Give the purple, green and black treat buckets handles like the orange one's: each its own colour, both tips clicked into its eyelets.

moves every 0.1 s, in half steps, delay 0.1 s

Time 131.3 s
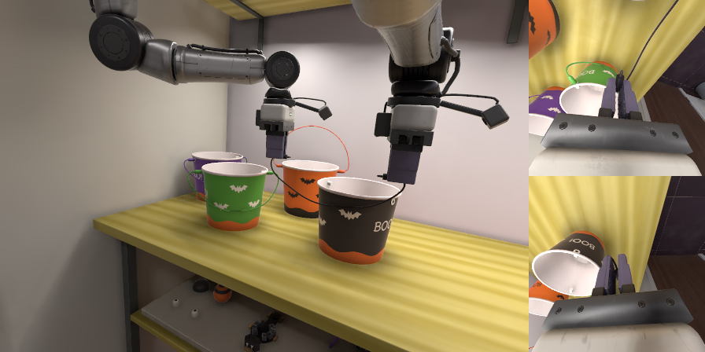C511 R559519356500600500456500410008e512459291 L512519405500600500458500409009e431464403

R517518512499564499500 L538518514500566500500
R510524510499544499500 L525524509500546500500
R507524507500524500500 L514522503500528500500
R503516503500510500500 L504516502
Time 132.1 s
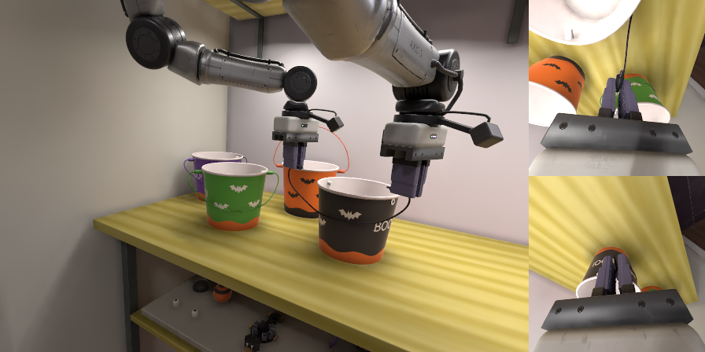C511 R563525359500600500417500444008e504462305 L521525408500600500417500444009e442460413

hold
R503504503 L503502503
R506508506 L510506507
R514516512501498499500 L522516515
R522524515 L531524520500498500500
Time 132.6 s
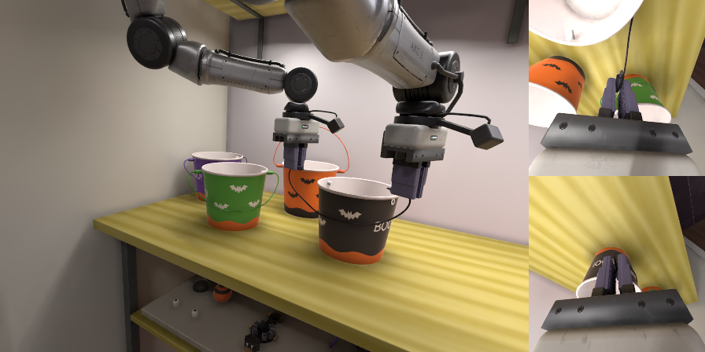C511 R563526359500600500417500444008e505462305 L522526408500600500417500444009e443460413

R528528518500498500500 L536528526
R528526520500498500500 L539526526501498499500
R525524520500496500500 L540524525501498499500
R522520520 L536520518500498500500
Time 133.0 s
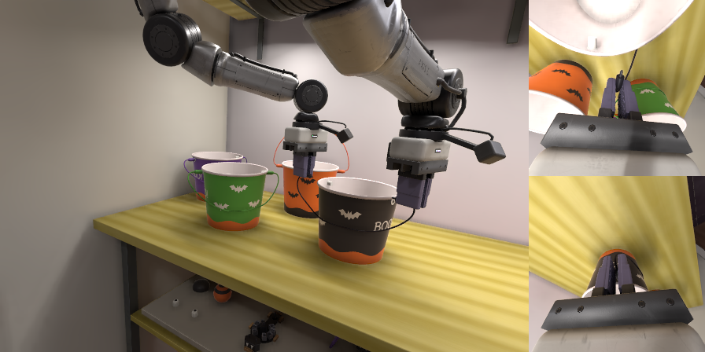C511 R568531363500600500418500443008e511464309 L529531413500600500418500443009e452458413

R515512519 L531510512500498500500
R510504516 L525504506
R504500510 L517500500
L507500499
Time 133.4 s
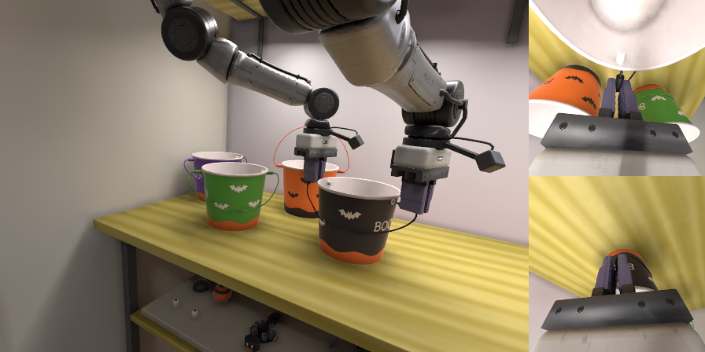C511 R572534366500600500419500442008e515465313 L535534416500600500419500442009e461454411

L501500499
hold
hold
hold
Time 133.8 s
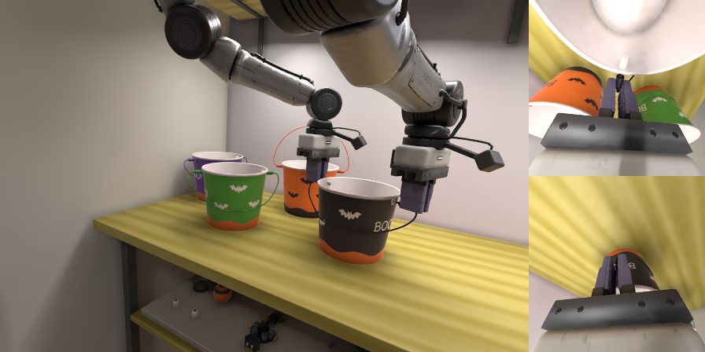C511 R572534367500600500419500442008e515465313 L537534416500600500419500442009e463454411

hold
R499500501 L501500499
R497500503500498500500 L503500497500498500500
R496502504 L503500494
R496502507 L504502493
R493500510 L507502490
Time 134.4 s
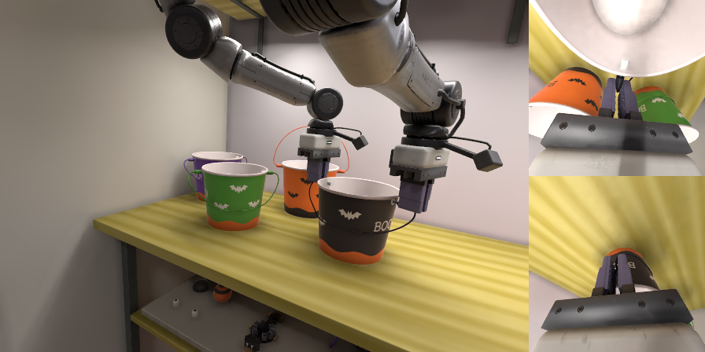C511 R572534368500600500419500441008e515465314 L537534415500600500419500441009e463454411

R491498511 L509500489
R490500513 L509500486
R491502514 L510500485
R491500514 L510500485
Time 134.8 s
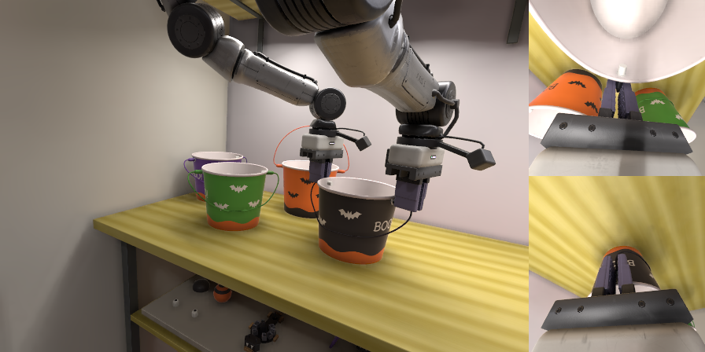C511 R570534369500600500419500441008e514465315 L539534414500600500419500441009e465454409

R491500514 L510500485
R490502515 L510500482
hold
hold
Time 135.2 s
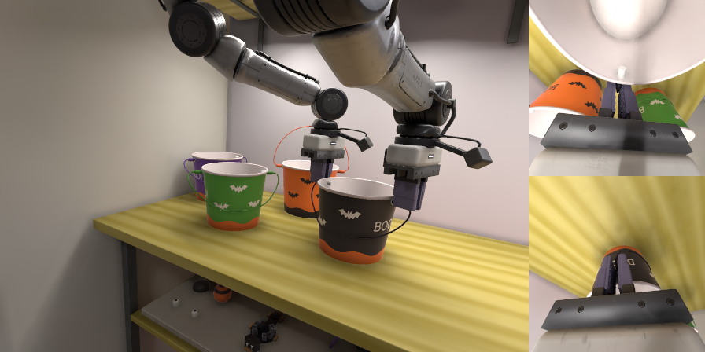C511 R570534370501600499419500441008e514465315 L539534413499600501419500441009e465453409

R491502511 L507502487
R496502507 L504500493
R499502501 L500500497
R500502500 L497500500
R501500499500500500500 L499500501
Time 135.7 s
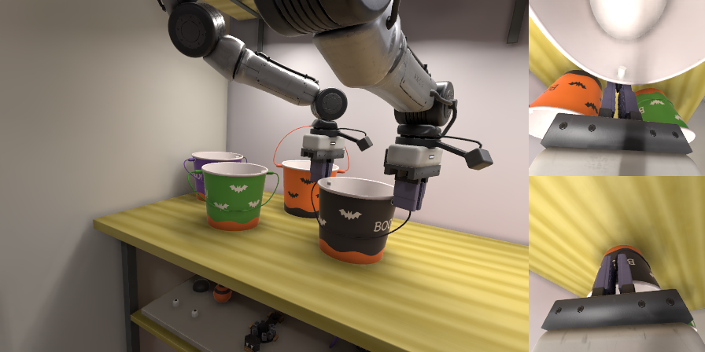C511 R570534370500600500419500441008e514465315 L539534413499600501419500441009e465454409

hold
hold
R501502499500500500518 L499500501500500500518
hold
hold
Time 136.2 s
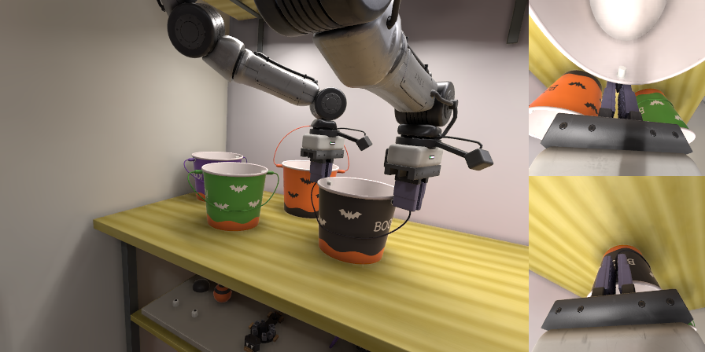C511 R570534370500600500419500441008e514465315 L539534413500600500419500441009e464454409

hold
hold
hold
R500494500e502500493 L500496500
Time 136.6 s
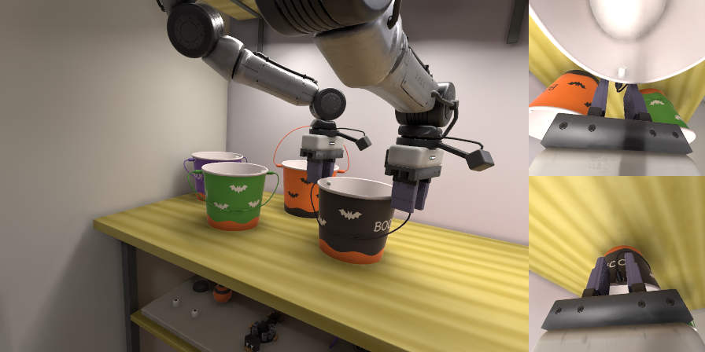C511 R570534370500600500419500441026e514465315 L538534413500600500419500441027e464454409

R500484500e500500492 L500486500
R497460494500500500540e492498486 L497462497500500500540
R493430490500500500540e482494478 L492430491500500500540
R484416471500500500540e471490464 L481416477500500500540
